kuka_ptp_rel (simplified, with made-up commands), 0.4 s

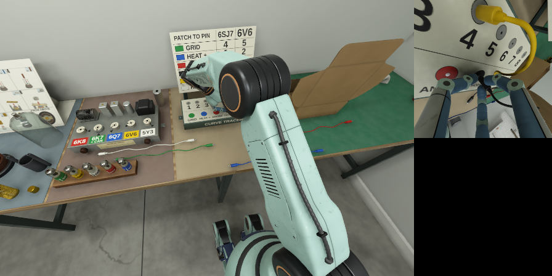R joints -15 42 72 -41 73 124, 572 3 71, 1 -61 -79, -1 -79 61, 13, tips 0 -19 147, 11 4 144, -12 5 145. Torso joints 205. Base. Head -10 56. Camera 46 198 621, 55 -10 -83, -17 -98 0

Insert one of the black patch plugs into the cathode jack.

PTP_REL {A1 0.16, A2 0.36, A3 -0.57, A4 0.58, A5 0.03, A6 -0.63}
GRIP(0.0)
